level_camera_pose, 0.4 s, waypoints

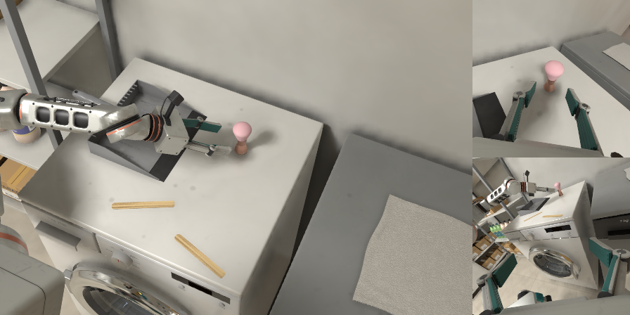R -29 1036 243, -12 31 94, 97 24 4, 144. L -11 1030 848, 79 54 29, 35 0 -94, 67. Camera 1952, 3 79 61, 100 -3 0
R493759311488531594597524504144 L497757462579554529535500406067

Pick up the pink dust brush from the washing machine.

L509765466579554529535500406063
